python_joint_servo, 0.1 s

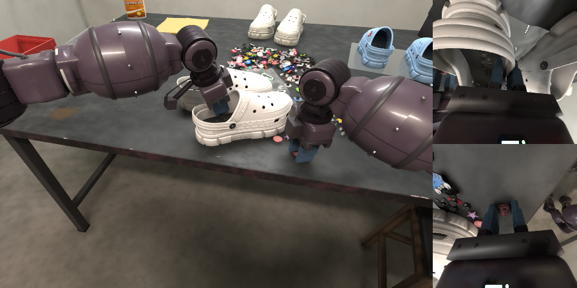R joints 94 43 -49 89 66 -100 -56, 763 -85 18, 0 0 -100, -91 -42 0, 26. L joints 102 57 -61 89 72 -69 -6, 840 122 62, 31 -23 -93, 85 50 16, 12. Torso joints 75. Camera 338 18 403, 72 16 -68, 22 -98 0
right.servo_j([1.633, 0.755, -0.856, 1.550, 1.150, -1.738, -0.986])
right.gripper.move(0.026)
left.servo_j([1.781, 0.990, -1.068, 1.546, 1.258, -1.209, -0.107])
left.gripper.move(0.012)
torso.move(0.075)

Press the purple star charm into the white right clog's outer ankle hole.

right.servo_j([1.671, 0.736, -0.851, 1.503, 1.159, -1.753, -1.004])
left.servo_j([1.773, 1.009, -1.065, 1.550, 1.260, -1.205, -0.126])
left.gripper.move(0.000)
